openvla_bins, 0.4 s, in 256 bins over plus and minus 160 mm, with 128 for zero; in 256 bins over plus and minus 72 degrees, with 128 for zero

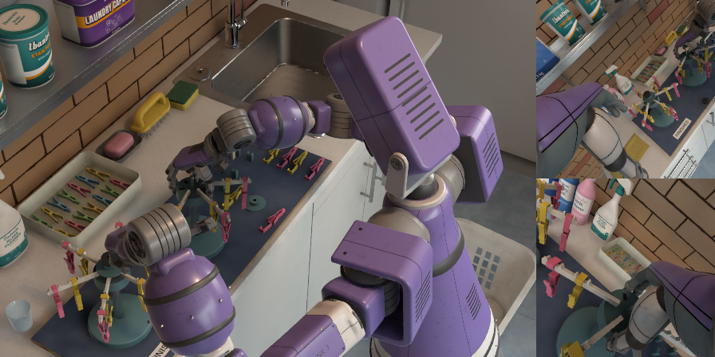R -172 26 1875, -1 74 68, -94 -23 24, 65, tips 16 6 125, 25 86 125, 6 86 125, -10 43 56. L -205 157 1340, -1 73 68, 62 54 -57, 90, tips 15 6 124, 23 -99 125, 6 -99 125, -10 -40 66. Base. Camera 1477, 1 -73 -68

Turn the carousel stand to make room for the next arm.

128 128 128 128 128 128 176 125 88 138 130 150 131 129 149 133 128 128 128 128 128 128 128 128 128 239 128 128 128 128 128 128 128 128 128 128 128 128 128 128 128
